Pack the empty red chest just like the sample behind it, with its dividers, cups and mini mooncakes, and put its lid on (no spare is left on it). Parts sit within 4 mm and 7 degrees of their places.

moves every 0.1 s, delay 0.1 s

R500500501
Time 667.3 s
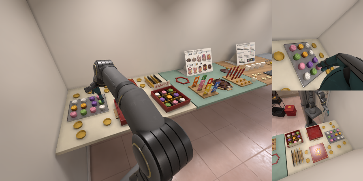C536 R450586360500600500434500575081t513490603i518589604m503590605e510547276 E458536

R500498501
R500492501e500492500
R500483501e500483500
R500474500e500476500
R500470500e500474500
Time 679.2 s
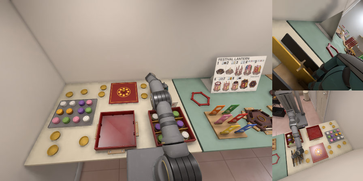C547 R557671407512599501599487509000t513533604i518544605m503544605e528598328 E495548

Rt504528485
Ri497481490
Rt505526486
hold
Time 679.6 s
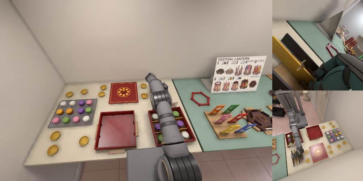C547 R557671407512599501599487509000t513534604i518544605m504544605e528598328 E495548

hold
hold
Rt504526486
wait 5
R501485500
R499470499501499500500
R493454494501496500500e499457489
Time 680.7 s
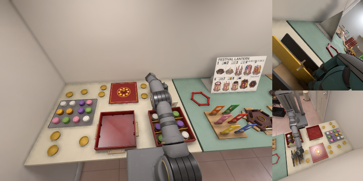C547 R557670407512599501599487509000t514534604i518544605m504544605e528598328 E495548

R485447487500493500500
R473450478499488500500
R463458470499483500500
R456468464499479500500
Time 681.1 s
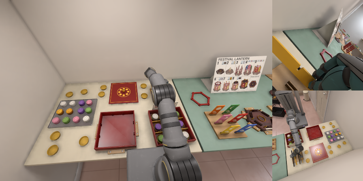C547 R553654404512599503598487516000t514534604i518544605m504544605e526581323 E495548

R453475461499478500500
R452481459499477500500
R451485459499477500500
R451489459499477500500
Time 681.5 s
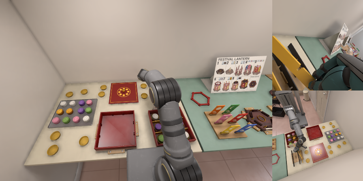C547 R537644391512599505590487541000t514534604i518544605m504544605e522562308 E495548

R450492460499477500500
R451494460499477500500
R451496460499477500500
R452498460499477500500
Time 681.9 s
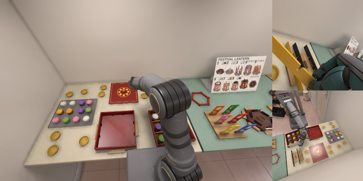C547 R520641378510599508576487564000t514534604i518544605m504544605e521553295 E495548

R451500461499477500500
R451501461499477500500
R451503461499477500500
R451506460499477500500
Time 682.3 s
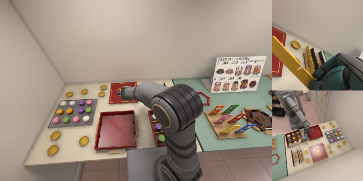C547 R503640364508599510555487582000t514534604i518544605m504544605e521548285 E495548

R452508460499477500500
R452512461499477500500
R452515461499477500500
R453522462499477500500
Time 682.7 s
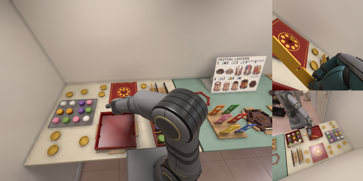C547 R486643351506599512531487594000t514534604i518544605m504544605e521547280 E495548

R457527465500479500500
R468532473500484500500
R478531482500489501500
R489522491
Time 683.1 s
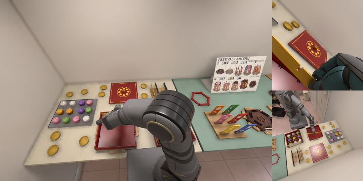C547 R471651339503599513507487599000t514534604i518544605m504544605e515549281 E495548

R496511497
hold
hold
hold
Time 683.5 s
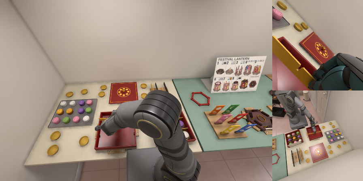C547 R468657336502599513502487599000t514534604i518544605m504544605e511551283 E495548

hold
hold
R502500501
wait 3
R500503500501495498500
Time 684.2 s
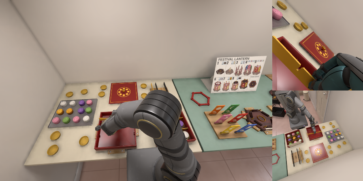C547 R468657336502599513502487599000t514534604i518544605m504544605e511551283 E495548

R500506500502491496500
R500509500
R501509500
R500508500
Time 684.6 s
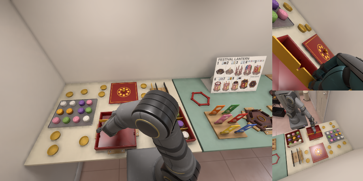C547 R468659336504599515494486599000t514534604i518544605m504544605e510552284 E495548

R499506500500499500500
R498503501
R498501501
R499501501500500501500
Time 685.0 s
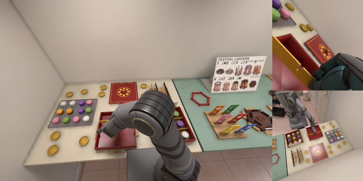C547 R467661336504599515493485599000t514534604i518544605m504544605e508553285 E495548

R500502500500500502500
R502503500500500503500
R502504500499500503500
hold
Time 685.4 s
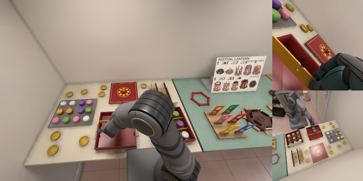C547 R467662336502599515493485599000t513534604i518544605m504544605e508553285 E495548

hold
hold
hold
R501500501501500501500
R501501501
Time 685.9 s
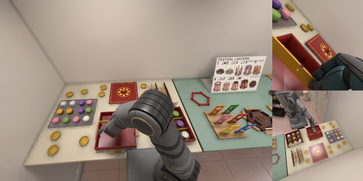C547 R467663336501599514494486599000t513534604i518544605m504544605e508553285 E495548

R502503500501501501500
R501504500
R501505500
R501506501
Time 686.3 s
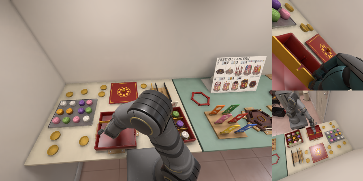C547 R467664336500599515495485599000t513534604i518544605m504544605e507554286 E495548

R501507501
R501507501
R501506501
R501506500
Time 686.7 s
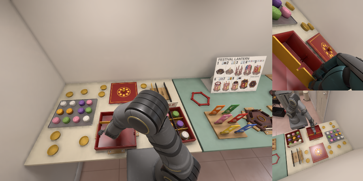C547 R467666336500599515495485599000t513534604i518544605m504544605e506555287 E495548

R501506500
R501506500
R501506501
R501507501
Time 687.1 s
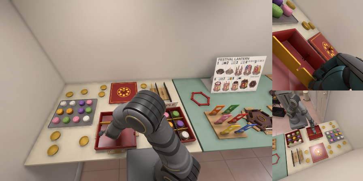C547 R467669336500599515495485599000t513534604i518544605m504544605e504557288 E495548

R501507501
R501506500
R501506500
R501506500
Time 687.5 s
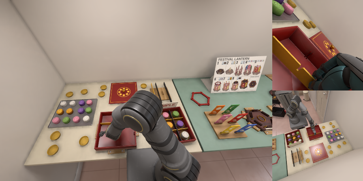C547 R467671336500599515495485599000t513534604i518544605m504544605e503558289 E495548

R501505501
hold
hold
hold
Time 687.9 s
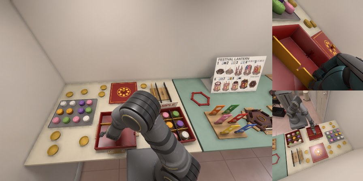C547 R467672336500599515495485599000t513534604i518544605m504544605e502559290 E495548

Rt502514495i499490496m500495498
R501500501t500499500i500499500m500499500
Ri500501500m500501500
Rt500499500i500502500m500502500
R501500500t500499500i500502500m500503500
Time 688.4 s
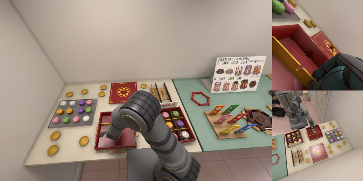C547 R467672336500599515495485599001t513532604i519545606m504546605e502559290 E495548

Rt500498500i500503500m500503500
Rt500494500i499507500m500505500
R501497500
R501485501i499504500m499504500
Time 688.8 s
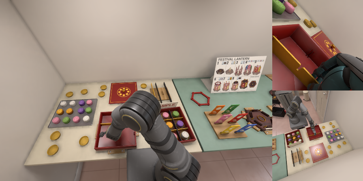C547 R467672336500599515495485599009t513529604i519550606m504550605e502559290 E495548

R501470501
R504454504500502500500
R509447509500505500500t499500500
R519455519500512500500
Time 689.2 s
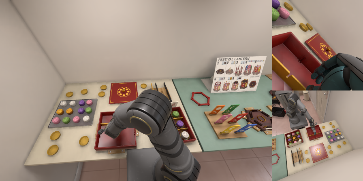C547 R468662337500599515496485599014t513526604i518552606m503553605e507554286 E495548

R529469529500518500500
R536482535500522500500
R538489538499524500500
R539493538499524500500
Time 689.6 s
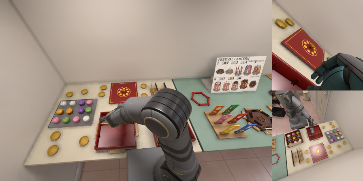C547 R477651346503599515516485598014t512526604i518552606m503553605e515549283 E495548

R539495539500524500500
R539496539500524500500
R539497539500524500500
R539498538500524500500
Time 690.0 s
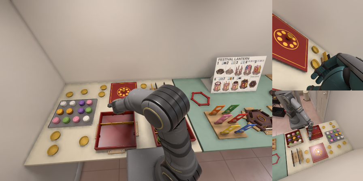C547 R492650361507599512546486588014t512526604i518552606m503553605e516552289 E495548

R539500538500524500500
R538501538500524500500
R538502539500524501500
R539503539500524501500
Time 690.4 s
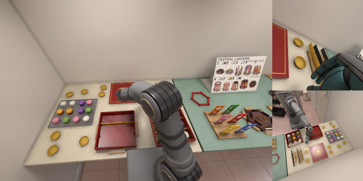C547 R504650372510599510567486573014t512526604i518552606m503553605e515555295 E495548

R539503538500524501500
R539505538500523500500
R539506538501523500500
R539508538501524500500
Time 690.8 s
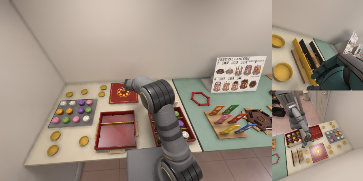C547 R518651387512599506586487549014t512526604i518552606m503553605e515565308 E495548

R539510538501524500500
R538515538500524500500
R537519537500522501500
R531524531501518501500
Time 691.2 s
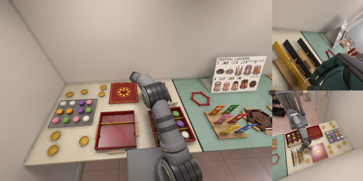C547 R531656399513599502597487522014t512526604i518552606m503553605e518581320 E495548

R524525522501513501500
R514519512501508500500
hold
R502502502
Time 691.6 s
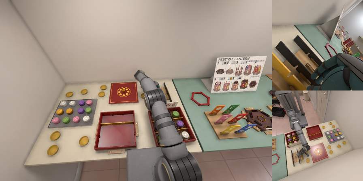C547 R537663405512599501599488510014t512526604i518552606m503553605e520593326 E495548

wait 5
R500499500
hold
hold
R499509499t500499500i500502500m500501500
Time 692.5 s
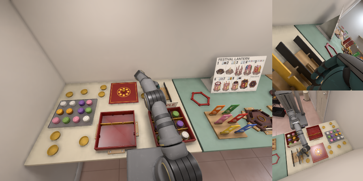C547 R537663405513599501599487510014t512526604i518552606m503553605e520595326 E495548

R499518499
R499523499
R500520500
R500512500
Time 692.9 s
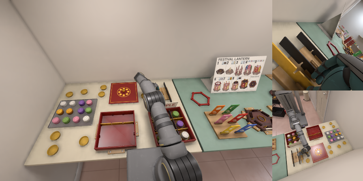C547 R537669405513599501599487510016t512525604i518554606m503554605e520599327 E495548

hold
hold
hold
R501500499t500503500i500496500m500497500
Rt500505500i500494500m500495500
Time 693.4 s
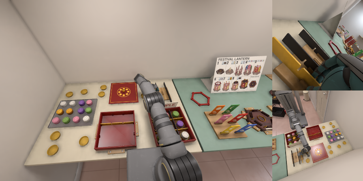C547 R537671405513599501599487510016t512525604i518554606m503554605e520600327 E495548

Ri500494500m500495500
Rt500505500i500493499m500495500
Rt500504500i500493500m500495500
Rt500504500i500494500m500495500
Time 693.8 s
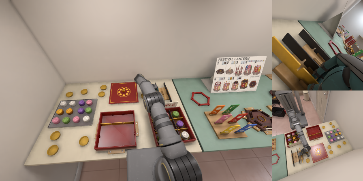C547 R537671405513599501599487510003t512531605i518546606m503547605e520600327 E495548

Rt500505500m500495500
Rt501506498i499494498m500499499
Rt502517493i498488495m501496497
Rt504526486i498482491m501493495
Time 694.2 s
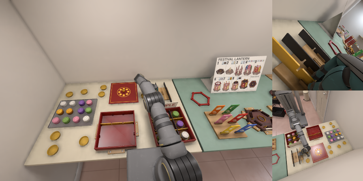C547 R537671405513599501599487510000t512533605i517544606m503545605e520600327 E495548

Rt504528485i498480489m501491495
Ri499479489m500490495
hold
Rt505526486
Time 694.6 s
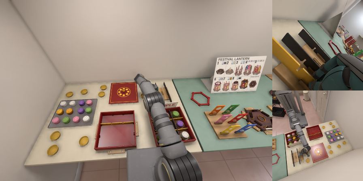C547 R537671405513599501599487510000t512534604i518543606m502544605e520600327 E495548

hold
hold
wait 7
R500485500
R500469500
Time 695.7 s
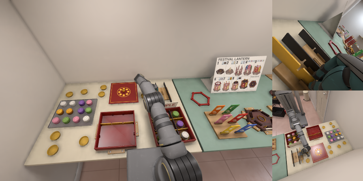C547 R537671405513599501599487510000t513534604i518543606m501544605e520600327 E495548

R500451500
R500443498
R494443490500496500500e502453485
R486450480500491500500
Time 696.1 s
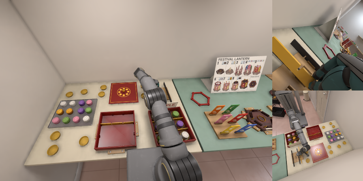C547 R537655405512599502599487510000t513534604i518543606m502544605e520591325 E495548

R476463468500484500500
R469476459499480500500
R466486453499478500500
R465492452499478500500
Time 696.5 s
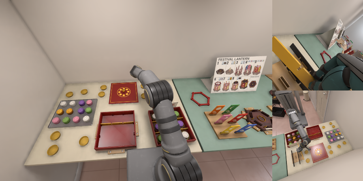C547 R527642392512599505594487531000t513534604i518543606m502544605e518567311 E495548

R465495451499477500500
R464497452498477500500
R465498452498477500500
R465499452499477500500
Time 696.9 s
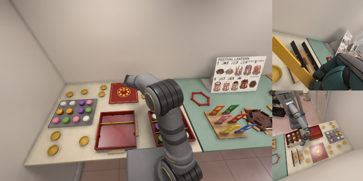C547 R514641376511599507582487556000t513534604i518543606m502543605e518555297 E495548

R465500453499477500500
R465501453499477500500
R465502453499477499500
R465503453499477499500
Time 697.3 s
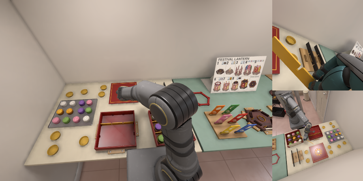C547 R503641362509599509566487574000t513534604i518543606m502543605e520550288 E495548

R465505453499477499500
R465506453499478500500
R465507453499477500500
R465508453499477500500
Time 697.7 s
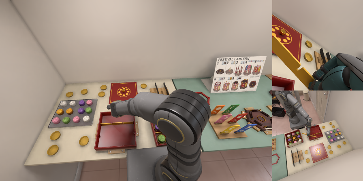C547 R491643346507599511543487589000t513534604i518543606m502543605e522547279 E495548

R465510453499477500500
R465513453499477500500
R465518454499477500500
R467523457499478500500
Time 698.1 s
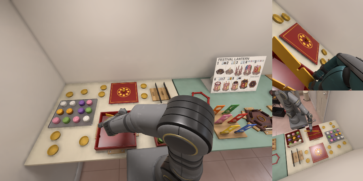C547 R478647329505599512517487598000t513534604i518543606m502543605e522546274 E495548

R474528465499483500500
R482528476500488500500
R491520487
hold
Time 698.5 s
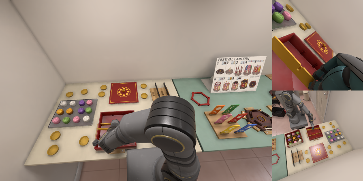C547 R469656318503599513498487599000t513534604i518543606m502543605e516548276 E495548

R500503499
hold
R501500501499500500500
hold
